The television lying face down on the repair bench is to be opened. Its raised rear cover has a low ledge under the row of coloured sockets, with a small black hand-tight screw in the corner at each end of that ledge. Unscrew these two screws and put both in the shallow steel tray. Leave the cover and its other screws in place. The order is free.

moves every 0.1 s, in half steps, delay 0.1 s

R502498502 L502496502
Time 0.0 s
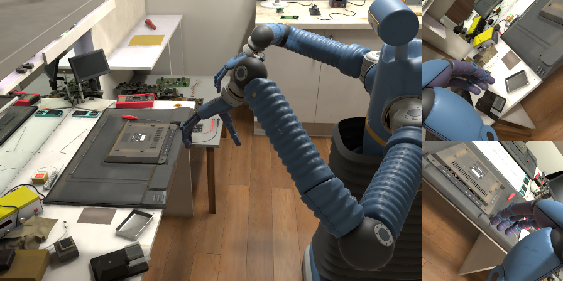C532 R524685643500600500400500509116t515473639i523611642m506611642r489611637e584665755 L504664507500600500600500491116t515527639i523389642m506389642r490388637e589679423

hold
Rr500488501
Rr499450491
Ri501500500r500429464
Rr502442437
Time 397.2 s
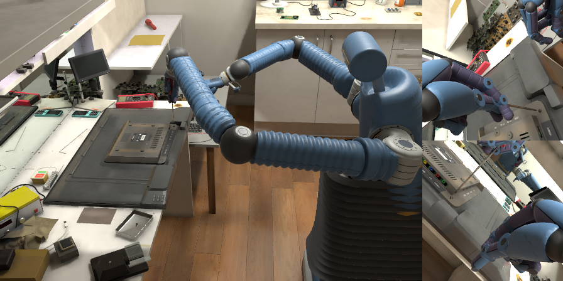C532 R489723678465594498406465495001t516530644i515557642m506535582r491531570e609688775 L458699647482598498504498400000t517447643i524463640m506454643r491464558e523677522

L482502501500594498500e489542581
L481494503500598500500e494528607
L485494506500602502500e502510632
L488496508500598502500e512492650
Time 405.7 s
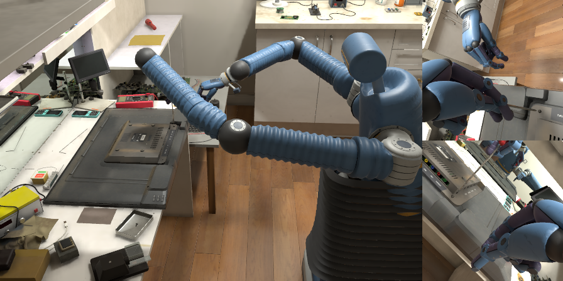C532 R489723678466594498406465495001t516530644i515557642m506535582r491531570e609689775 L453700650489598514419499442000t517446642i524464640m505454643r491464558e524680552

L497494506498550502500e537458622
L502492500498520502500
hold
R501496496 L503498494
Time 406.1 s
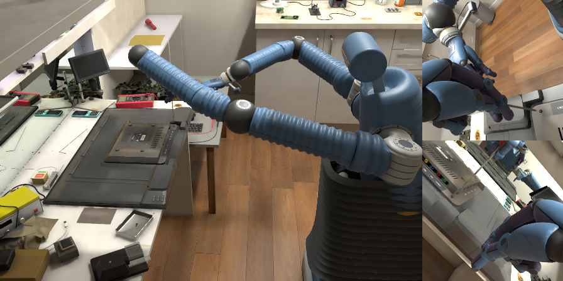C532 R489723678465594498406465495001t516530644i515557642m506535582r491531570e609689775 L452699651492598516408499461000t517446642i524464640m505454643r491464558e527674565

hold
hold
L505500497
L505504495
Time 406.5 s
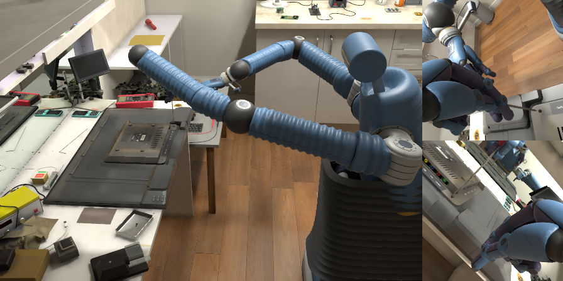C532 R489723679465594498406465495001t516530644i515557642m506535582r491531570e609689775 L453699651491598515408498461000t517446642i524464640m505454643r491464558e527674565

R500496498 L503506494e504502515
L503504494e503500517
L503500496e507498519
L505500497500498500500e503506519
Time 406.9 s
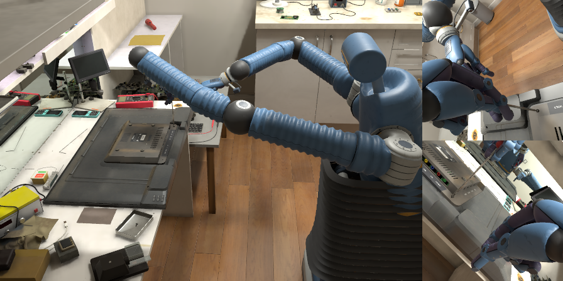C532 R489723678465594498406465495001t516530644i515557642m506535582r491531570e609689775 L452701651491598515408498461000t517446642i524464640m505454643r491464558e527674563

L505498495500488500500e496510497
L507502493500476500500
L508500489502464500500
L510498489502456500500
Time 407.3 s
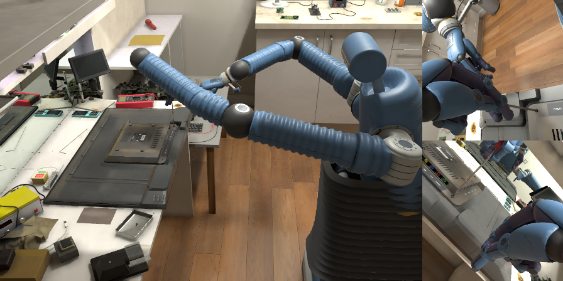C532 R489723678465594498406465495001t516530644i515557642m506535582r491531570e609689775 L453702650489598513415498447000t517446642i524464640m505454643r491464558e525675554

R503496496 L512498490502450500500
L512498492500448500500
L507498493502464498500
R502496500 L505498497
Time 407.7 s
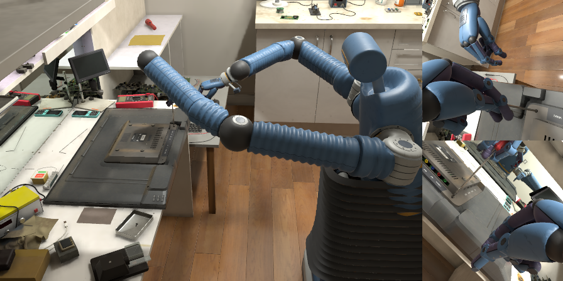C532 R489723678465594498406465495001t516530644i515557642m506535582r491531570e609689775 L454702648485598510436498423000t517446642i524464640m505454643r491464558e523676539

hold
hold
hold
L509498495498458500500
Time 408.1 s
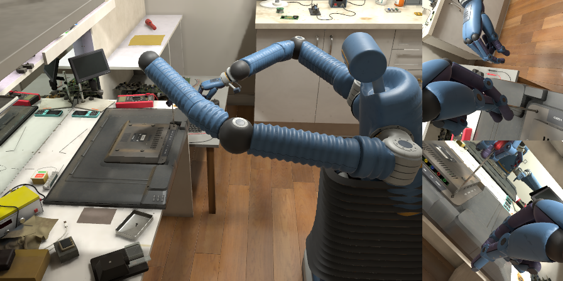C532 R489723679465594498406465495001t516530644i515557642m506535582r491531570e609689775 L454702648485598510437499423000t517447642i524464640m505454643r491464558e523677538

R501496496 L517500493498416500500e506476418
L522500491500400500500e512452413
L521500495502402500500e521436435
L520500501502406500500e524426463
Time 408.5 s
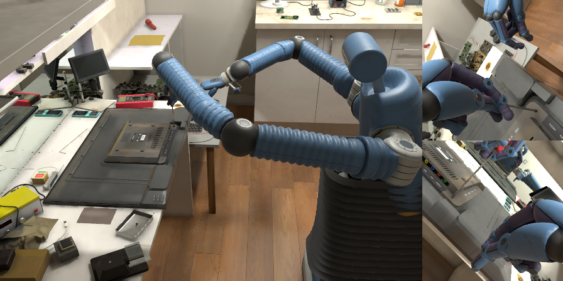C532 R489723678465594498406465495001t516530644i515557642m506535582r491531570e609689775 L458702647483598499495498400000t516446642i524464640m505454643r491464558e526667522

R500496500 L520500503502410500500e528416488
L517500505502414500500e532408515
L517500507500414498500e537408536
L515500509500414498500e537412561
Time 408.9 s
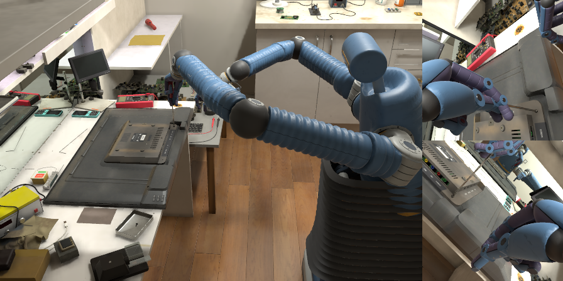C532 R489723678465594498406465495001t516530644i515557642m506535582r491531570e609689775 L461702648487599490554499416000t516446642i524464640m505453643r491464558e533647522

L514500512500408500500e537420581
L512500514500402500500e536434603
L509500518500396500500e532452623
L505500519500394500500e528472636
